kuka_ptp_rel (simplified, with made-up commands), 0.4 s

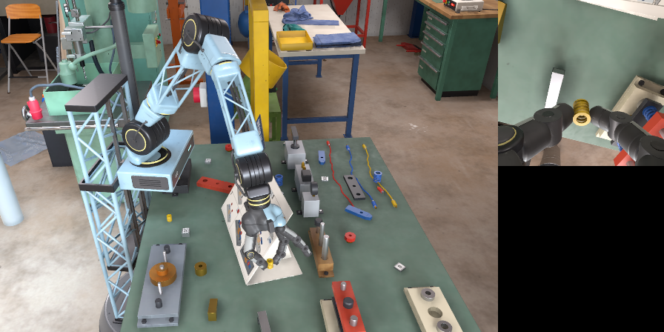R joints 17 33 -37 102 31 41 -100, 570 -501 201, 16 -15 -98, 85 52 6, 14, tips 0 -19 176, 30 105 171, 0 18 178, -30 105 171. Torso joints 558. Base. Camera 661 -1439 1103, -13 84 -53, 99 13 -2

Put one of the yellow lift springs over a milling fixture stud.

PTP_REL {A1 6.23, A2 -3.86, A3 0.59, A4 8.12, A5 0.73, A6 -4.46, A7 -6.44}
GRIP(0.4)
